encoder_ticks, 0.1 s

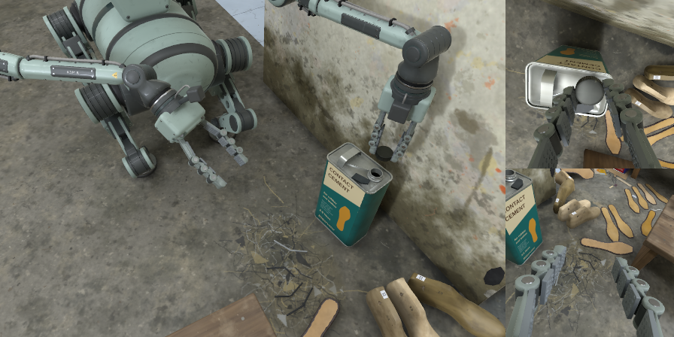R joints 13 29 -54 106 -8 -43 45, 552 -17 324, 75 35 -56, 42 -91 0, 60. L joints 43 6 6 53 0 -97 112, 666 299 317, 0 0 -100, 87 50 0, 34. Torso joints 26. Camera 992 -207 915, -55 31 -78, 50 87 -1
2200,2382,1434,3251,1954,1557,2565,60,2536,2111,2114,2656,2047,949,3321,34,26

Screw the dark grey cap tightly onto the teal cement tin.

2200,2382,1434,3251,1954,1557,2565,60,2545,2105,2111,2633,2043,964,3327,0,26
